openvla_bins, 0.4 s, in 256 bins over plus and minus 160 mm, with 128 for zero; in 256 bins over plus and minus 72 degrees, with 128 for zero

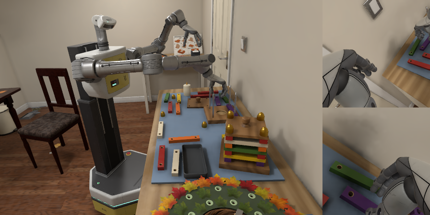R 355 -81 1301, 8 91 42, 99 -2 -15, 30, tips 15 27 134, 25 73 135, 7 74 135, -12 74 131. L 225 -464 1541, 8 91 42, -88 -13 46, 104, tips 9 10 133, 25 -112 135, 7 -113 135, -11 -113 131. Base. Camera 558, -8 -91 -42

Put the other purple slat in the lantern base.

130 144 135 128 127 128 73 128 128 128 128 128 128 128 128 128 128 128 128 128 128 128 128 128 128 255 128 128 128 128 128 128 128 128 128 128 128 128 128 128 128
